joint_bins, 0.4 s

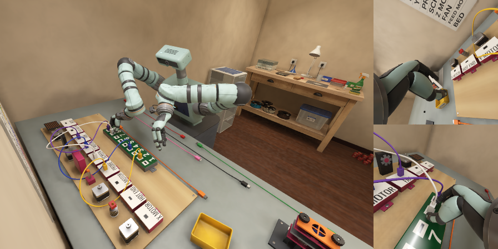R joints 142 27 -113 87 -118 115 -43, 587 -41 47, 38 0 -93, 0 -100 0, 11, tips 13 23 104, 13 55 105, 6 38 53. L joints 157 81 -121 116 -149 109 -136, 584 330 179, 9 42 -90, -87 -40 -28, 18, tips 13 -18 104, 13 -60 106, 6 -37 62. Torso joints 87. Base. Camera 911 686 565, -68 -53 -51, -67 74 12

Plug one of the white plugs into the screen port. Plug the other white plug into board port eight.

137 129 126 113 139 135 98 38 128 127 128 128 128 128 128 128 130 128 128 128 128 128 128 128 56 128 128 128 128 128 128 128 128 128 128 128 128 128
